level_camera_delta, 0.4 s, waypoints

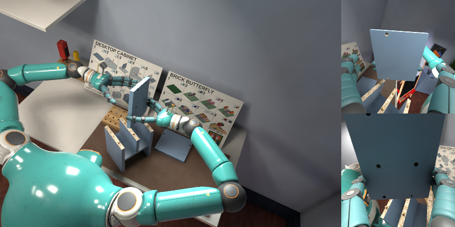R -9 888 654, -91 11 39, 41 32 86, 126, tips 0 -77 144, 12 75 145, -12 75 145. L -66 842 696, 91 1 -41, -39 -33 -86, 126, tips 0 89 137, 12 -88 138, -12 -88 138. Base. Camera 1284, 11 80 58, 99 -13 0

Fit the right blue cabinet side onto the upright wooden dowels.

R485500508503502511494t500543507i500466507m500465507 L500499500501500501500t500501500m500500500 B499500500
